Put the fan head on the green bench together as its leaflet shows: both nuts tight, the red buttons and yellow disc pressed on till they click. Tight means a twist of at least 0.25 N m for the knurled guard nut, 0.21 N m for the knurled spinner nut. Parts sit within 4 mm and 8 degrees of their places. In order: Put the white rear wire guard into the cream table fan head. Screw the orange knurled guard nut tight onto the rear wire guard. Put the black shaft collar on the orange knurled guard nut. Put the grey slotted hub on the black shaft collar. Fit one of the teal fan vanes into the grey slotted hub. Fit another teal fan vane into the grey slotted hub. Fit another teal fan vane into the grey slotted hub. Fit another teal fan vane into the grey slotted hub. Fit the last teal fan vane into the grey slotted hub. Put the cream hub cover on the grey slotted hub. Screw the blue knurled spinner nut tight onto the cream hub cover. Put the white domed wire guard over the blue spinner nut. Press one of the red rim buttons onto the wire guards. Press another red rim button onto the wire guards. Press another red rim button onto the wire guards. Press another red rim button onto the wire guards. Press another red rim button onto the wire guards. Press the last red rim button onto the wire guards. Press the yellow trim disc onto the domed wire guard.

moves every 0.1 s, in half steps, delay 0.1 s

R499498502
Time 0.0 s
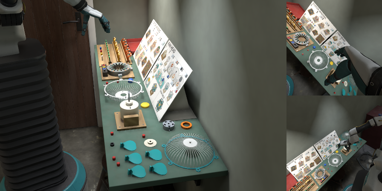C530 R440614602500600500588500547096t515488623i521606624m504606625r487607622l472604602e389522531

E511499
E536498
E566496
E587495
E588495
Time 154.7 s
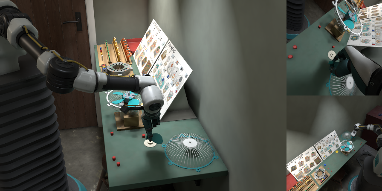C530 R505687495513598482484519597008t515531624i515563625m507545563r490543556l478542551e429606466

R503444589502510490500
R499446589503510488500
R492448590503512488500
R480450587503512488500
R471452588505512489500
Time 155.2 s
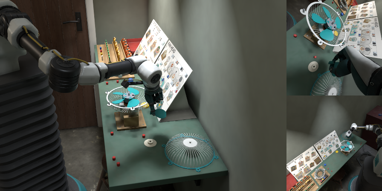C530 R509674521519596482496519598008t516531624i515563625m507545563r490543556l478542551e431607468

R459462585506510487500
R447472584506508485500
R432490573508506482500
R425504559511506481500
R430518535512506481500
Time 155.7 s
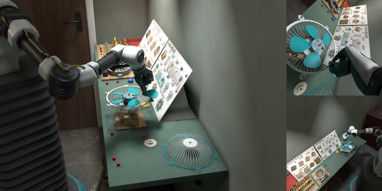C530 R498666546530594485506514599008t516531624i515563625m507545563r490543556l478542551e428615469

R449522513512506483500
R470514498
R486502492
R493496491501500498500
hold
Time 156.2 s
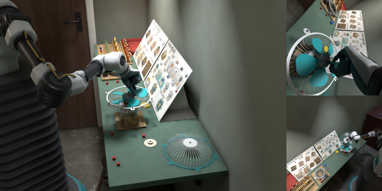C530 R488671553539592491510506599008t516531624i515563625m507545563r490543556l478542551e421620466

hold
hold
hold
R497496488
R499496487
hold
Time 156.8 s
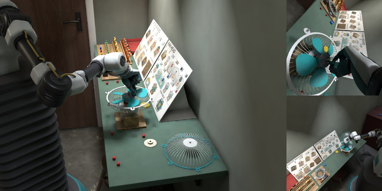C530 R488671553539591491510505599008t516531624i515563625m507545563r490543556l478542551e421619466

hold
hold
R491496490498494499500
R491496492496486500500
R490496493495482502500
R490496493497480503500
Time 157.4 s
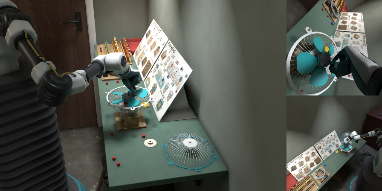C530 R488671553540591492504507600008t516531624i515563625m507545563r490543556l478542551e422619466

R492498494497486501500
R496498494
R500500496
R501502494
R498502495
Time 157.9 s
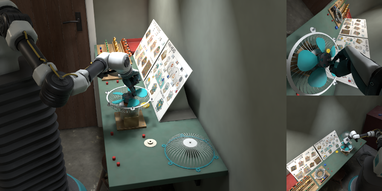C530 R488672554539592494494509599008t516531624i515563625m507545563r490543556l478542551e422622468

R497502492
hold
Rt500511497
hold
hold
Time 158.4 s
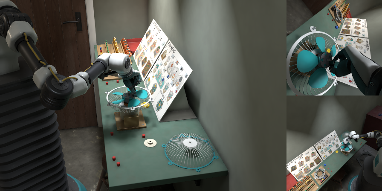C530 R489673554539592494494509599008t516531624i515563625m507545563r490543556l478542551e421624469

R494498489508500492500
R492498483514500487500
R491498481515502485500
R489500484515504485500
R491508485508508491500
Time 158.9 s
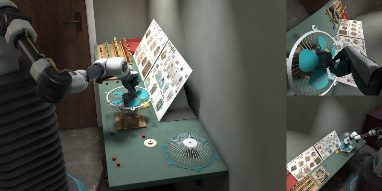C530 R488674554545589502494501600008t516531624i515563625m507545563r490543556l478542551e422613463

R493512486504512495500
R492508488501516498500
R492502488500516500500
R492498488500510500500
R494498489
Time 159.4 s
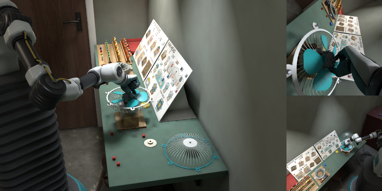C530 R488677553549587501505496600008t515531624i515564625m507545563r490543556l478542551e416621463

hold
hold
R493496491t501508498i501492498
Rt500503499i500497499
R493494491t500499500i500501500
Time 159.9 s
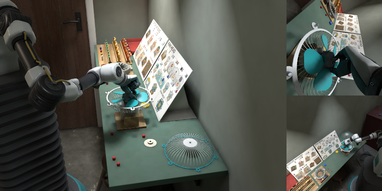C530 R488677553549587500507496600008t515531624i515564625m507545563r490543556l478542551e416622463

R493492491t500497500i500503500
R493486491t500495500i500504500
R494478489
R492464488498502499500m500499502r500499502l500499501
R493454491496502498500m500499506r500499504l500499503
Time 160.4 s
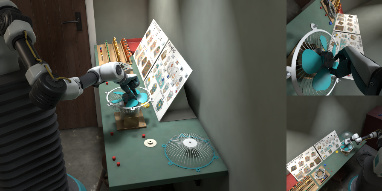C530 R488675553549587500506497600015t514527624i515568625m507545563r490543556l478542551e418618462

R491466492t501499500l501498506
R490482489m499500506r500499506
Rm499500502l500499502
Rm500500502r500500503l500500502
R491490485500502500500m500500502r500500502
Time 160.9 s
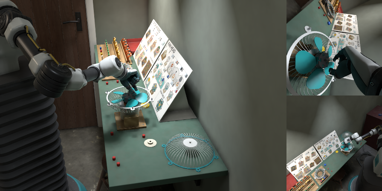C530 R488670554549587498508498600016t515525624i515569625m506544570r490541562l479539556e423608462

R491484485500508500500r500500502l501499502
R490478487500516500500m500500502l500500502
R490474487501524498500m500500502r500500502l500500502
R491474490501528498500m500500502r500499501
R494472489501530498500m500500502
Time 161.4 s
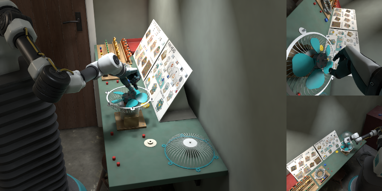C530 R489668553549587493519497598016t515525624i515569625m506543572r490541565l478539559e420614462

R496470489500528500500
R498474488500524500500
R498480490501520498500
R496486489
hold
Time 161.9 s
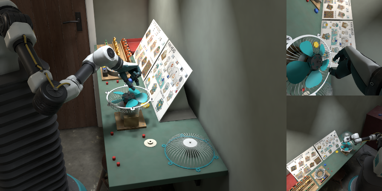C530 R489662553546587482541497591016t515525624i515569625m506543574r490540566l478539559e415631469

hold
R498498490
R498498490500502500500
Rt500495501i500505501
Rt499484502i499517502
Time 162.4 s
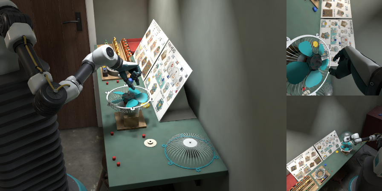C530 R489662553546587482543497590016t515525624i515569625m506543574r490540566l478539559e415632470

Rt500472501i500526501
Rt500469498i500530497
Rt501477497i501521496
hold
R495496491
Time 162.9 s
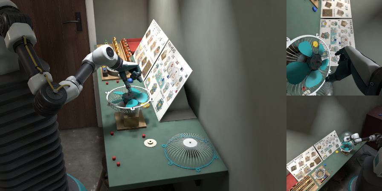C530 R489662553546587482543497590065t515493624i515602625m506543574r490540566l478539559e414632470

hold
R500498489500500500500t500510501i500495501
R526506481501500507500t500516501i500489502
R555516469503502514500t500515498i500486501
R571530457504502517500t500511493i500486495
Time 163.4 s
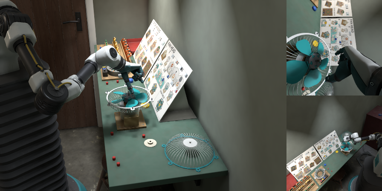C530 R493663551542589482543498590056t515500624i515598625m506543574r490540566l478539559e416630469

R573542447505502519500t500512486i500488490
R564552436506500522500t500510485i500488483
R552556431506500522500t501512489i501490487
R535562424507500520500t500505494i501490492
R521566422508498521500i500497498
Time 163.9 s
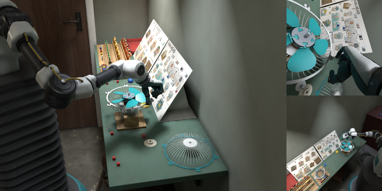C530 R511678537523596486543503590027t516518608i516577608m506543574r490540566l478539560e424625471

R505568417509498519500t500503499i500498499
R492568418510500517500i500498499m500500499l501500499
R478568419511502516500t501503500i500497500m499500500l501500500
R471566426512502514500t500499500i500498500
R469558441510502511500t500502499i500497499m500500498r500501498l500500499
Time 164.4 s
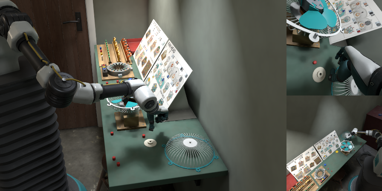C530 R511697516506600495543502590021t516521606i517572607m506543574r490540566l479539559e425623471

R472548460509502510500t500498500i500499500m501500500r499500500l500500501
R483524479t500502500i500497500m501500499r500500499l500500499
R490504493502500501500i500500501m500500501r500500501l500500501
Ri500501500m500500501
hold
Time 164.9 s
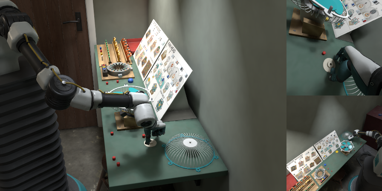C530 R507707509500600501543499590019t516523606i517569607m506543573r490540565l479539559e424626472

Ri500501500m500500501
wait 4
R492508499
R492520499498500499500
R491522501
R492516499
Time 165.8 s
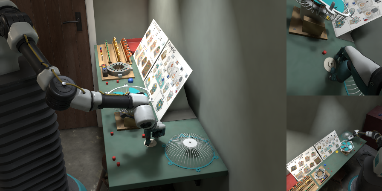C530 R507709509500600500543500590019t516523606i517571607m506543574r490540566l479539560e424628474

R492508499
hold
R494494498
hold
Rt501505500i500495500
R494496498
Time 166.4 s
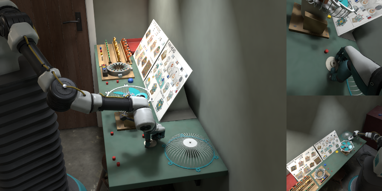C530 R507712509500600500543500590019t516523606i517571607m506543574r490540566l479539560e423631476

R494498498
Ri501495500
R494498498
Rt500501500i500495500
Rt500499500i499500500
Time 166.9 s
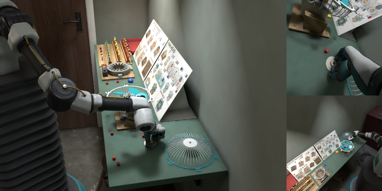C530 R507712509500600500543500590011t517528606i518564608m506543574r490540566l479539560e424631476

Rt500501499i500498499m500500499l500500499
Rt501504498i501496498m500500497r500500497l500500497
R494490498t501505498i501495497l501500497
R494484499m500500497r500500497
R493474497t500505499i501494498m500500497r500500497l501501498
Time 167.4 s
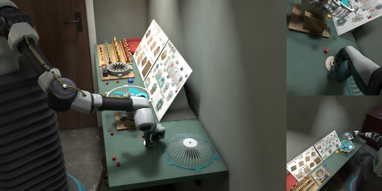C530 R507712509500600500543500590009t518529605i518563607m506543572r490540563l479539557e424631476

R493468497m500500497l501500498
R493476497m500500497r500500497l500500498
R494488498500502500500t500505497m500500497r500500497l500500498
hold
Ri501494497m500500497r500501497l500501498
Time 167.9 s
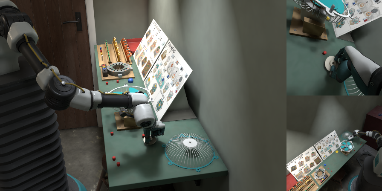C530 R507707509500600500544500590008t518530607i518562608m506543567r490540559l479540554e423627473

R494490499
R498462506
R501432513497502501500i501493497m500501498r499501499l500501499
R504408526495502502500
R503400538495500502500
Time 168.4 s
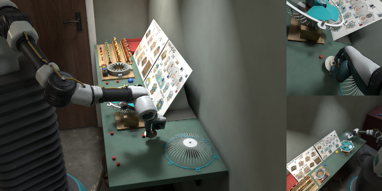C530 R508698512499600499544502590008t518530606i518563608m506544564r490541557l478541552e424622470

R498398551494500504500m500501499r500501499l500501499
R489406556494500504500
R477412564492498503500
R461422570489496504500
R446438575491498505500
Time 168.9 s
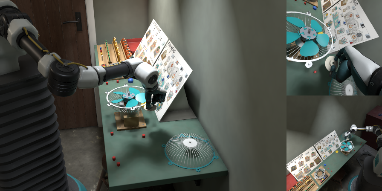C530 R506674529495600492543510590009t518530606i518563608m506545563r490542556l478542551e429610468

R433454574493500501500
R422470571494500499500
R416486564496502498500
R427504549496504498500
R443516532
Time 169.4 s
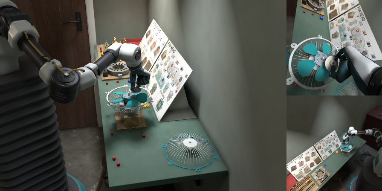C530 R488666549494599486542516589009t518530606i518563608m506545563r490542556l478542551e428619472

R466512514
hold
hold
Rt499504498r500501500
R496496494501502498500
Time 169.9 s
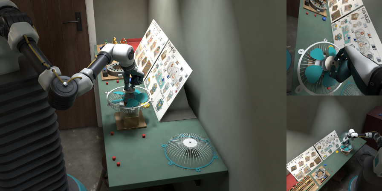C530 R483669553493599485543516589009t518530606i518563608m506545563r490542556l478542551e425629475

hold
R494500493503500499500
R493504491507500499500
R492506488507500499500
R494506489
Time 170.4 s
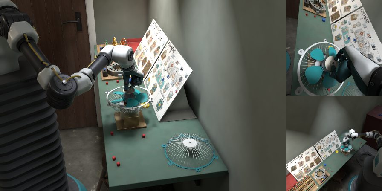C530 R483670553494599488543513589009t517530607i518563608m506545563r490543556l478542551e424626473

R495508491
R496508494
R496508494
R494506493
R494506493
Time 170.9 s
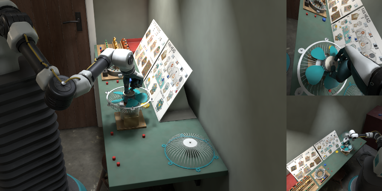C530 R483673553494599489543513589009t517530607i518563608m506545563r490543556l478542551e423627473

R496508494
R496508494
R496506494
R496504494
hold
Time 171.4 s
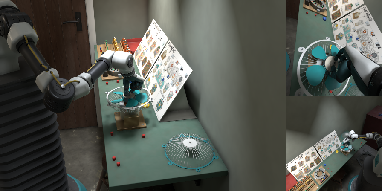C530 R483676553494599489543513589009t517530607i518563608m506545563r490543556l478542551e422630474

hold
Rt499503498i501495497
R496496494t500501499i501498499
Rt500499500i500501500
R496492494t500496500i500503500
R494474493t499494500i499505500
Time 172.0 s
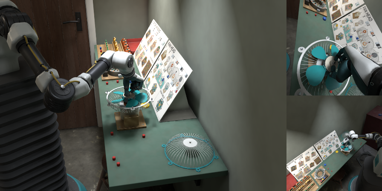C530 R483676553494599489543513589009t517530606i518563608m506545563r490543556l478542551e422631474

R495456491t500494501i499507500m500499505r500498503l501498502
R496450489t500497500m500498507r500497504l500499503
R496456489t500499500m500499508r500498506l500499504
R495472491m500500506r500499504l500499503
Rm500500505l501497504
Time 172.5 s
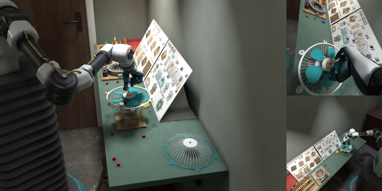C530 R483666553494599489543513589018t517524607i517570608m506543569r490540560l478541554e426619470

Rr500500502l501498503
Rr500500502l501499504
Rr500500502l500500502
Rr500500502
Rr500500502l500501501
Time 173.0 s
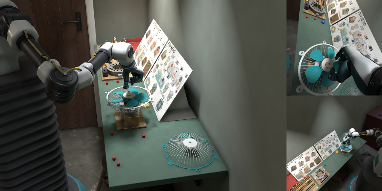C530 R483666553494599489543513589018t517524607i517571608m506543574r490540565l479538559e427618470

R494496489
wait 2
R493496491
hold
Rt500499501i500501502
Rt501495508i499508510
Rt502482516i498521516
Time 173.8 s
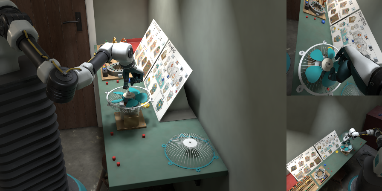C530 R483666553494599489543513589019t517523607i517571608m506543574r490540566l479539560e427618469

Rt499472516i498528514
Rt500471508i500522506
Rt498481501i501511500
Rt498491499i501505499
Ri500506498
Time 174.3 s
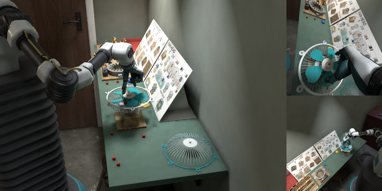C530 R483666553494599489543513589065t517491624i515600626m506543574r490540566l479539560e427618469

Rt499499500
hold
B500500507
B500501522
B499501539
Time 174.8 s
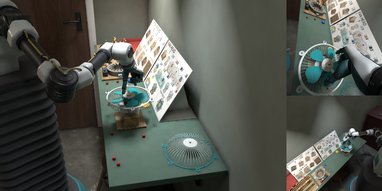C530 R483666554494599489542513590072t515488623i515606624m506543574r490540566l479539560e427618470

B499501552
B499502558
B499502554
B499501545
B500501529
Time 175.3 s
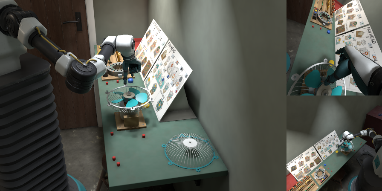C530 R480666580496599488525513596072t515488623i515606624m506543574r490540566l479539560e441618487

hold
hold
hold
hold
hold
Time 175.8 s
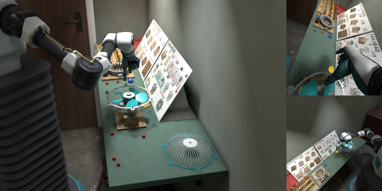C530 R479666587497599488520513597072t515488623i515606624m506543574r490540566l479539560e445618493

B500500500
hold
hold
hold
R496496492
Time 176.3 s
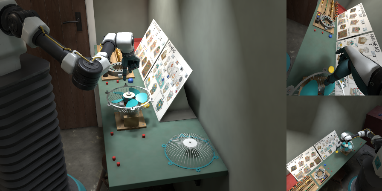C530 R479666587497599488520513597072t515488623i515606624m506543574r490540566l479539560e445619493

hold
hold
hold
hold
R503506520506506499500t500507501i500490502
R507518550510510500500t500513501i500482502
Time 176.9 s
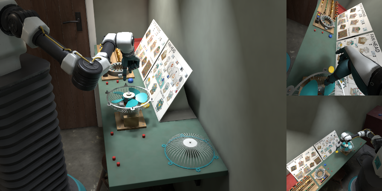C530 R479666587497599488520513597072t515488623i515606624m506543574r490540566l479539560e444619493

R506534575512510501500t500514501
R504540584510510500500i500488500
R503544588510510500500t500505499i500489500
R505546586507510500500t500503498i500489500
R503548585504512501500t500509500i500496500
